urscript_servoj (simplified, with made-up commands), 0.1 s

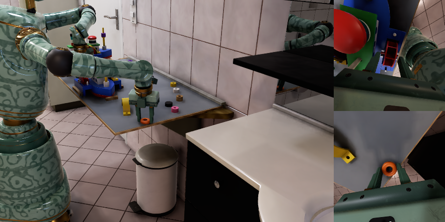R joints 117 82 -113 91 -108 85 -72, 491 -513 789, 8 11 -99, 81 -58 0, 40. L joints 118 1 -97 117 -111 94 5, 333 -53 858, 0 0 -100, -99 -14 0, 50. Torso joints 181. Base. Camera 100 -1590 1331, 38 83 -40, 91 -40 2
right: servoj([2.0392, 1.4276, -1.9795, 1.5821, -1.8776, 1.4828, -1.2604])
right: rq_move(162)
left: servoj([2.0580, 0.0144, -1.6876, 2.0477, -1.9342, 1.6434, 0.0875])
left: rq_move(139)
set_torso([0.181])
set_base([0.000, 0.000, 0.0000])

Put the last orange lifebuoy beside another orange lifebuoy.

right: servoj([2.0573, 1.4320, -1.9691, 1.6052, -1.8957, 1.5167, -1.2511])
right: rq_move(171)
left: servoj([2.0790, 0.0215, -1.6640, 2.0504, -1.9119, 1.6598, 0.0759])
set_base([0.000, 0.000, -0.0004])
